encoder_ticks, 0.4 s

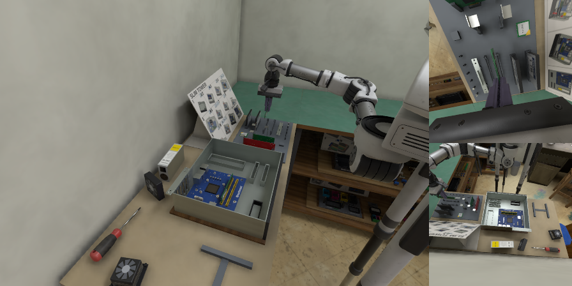R joints 71 99 -82 83 -83 98 -99, 744 -281 123, 1 -1 -100, 93 37 0, 2. Torso joints 556. Base. Camera 228 666 623, 56 -61 -56, -73 -68 0
2857,3173,1110,2992,1107,3164,924,2,556,0,0,2048

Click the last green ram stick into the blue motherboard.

2869,3190,1139,3171,1152,3165,1098,0,556,0,0,2048
